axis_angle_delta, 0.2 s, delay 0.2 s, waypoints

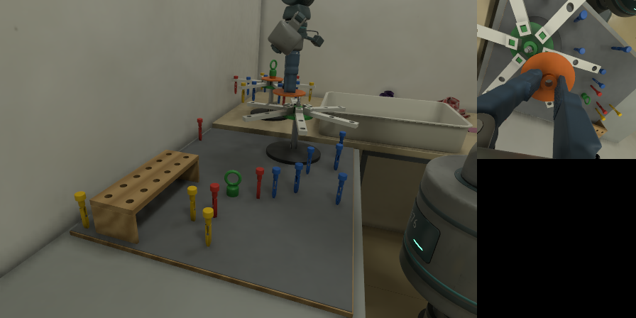R 494 -242 239, -1 11 -99, -11 99 11, 27. Base. Camera 485 648 409, 15 -90 -41, -98 -18 3

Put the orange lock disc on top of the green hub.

position: -0.8 -1.2 0.0; rotation: -0.88 -0.24 0.41 0.4; gripper: 1.4
base: 0.1 0.1 0.0
